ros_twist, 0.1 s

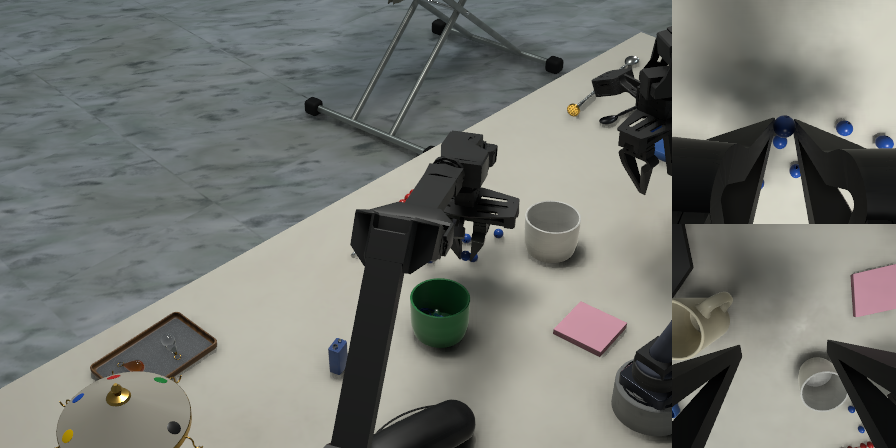R 193 -217 171, -4 1 -100, -4 100 1, 66. L 356 -4 47, 4 -10 -99, 84 54 -2, 14. Camera -512 868 1047, 64 -47 -61, -62 -79 -5

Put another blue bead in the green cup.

right_twist: {linear: {x: 0.000, y: 0.000, z: 0.000}, angular: {x: 0.00, y: 0.00, z: 0.00}}
right_gripper: {position: 0.066}
left_twist: {linear: {x: -0.089, y: 0.143, z: 0.129}, angular: {x: 0.11, y: 0.07, z: -0.02}}
left_gripper: {position: 0.004}
